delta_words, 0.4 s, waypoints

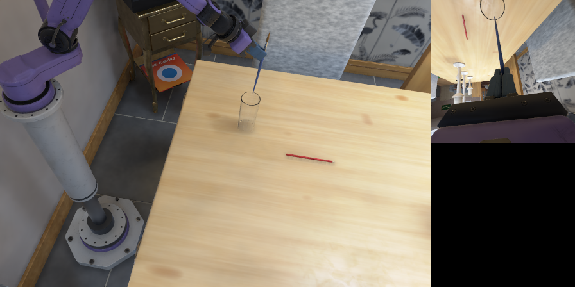R 154 619 783, 70 69 21, -29 0 96, 7. Camera 1670, 4 80 59, 100 -4 0

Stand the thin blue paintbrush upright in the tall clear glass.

R down 9 near 1 tipaway 0 close 7
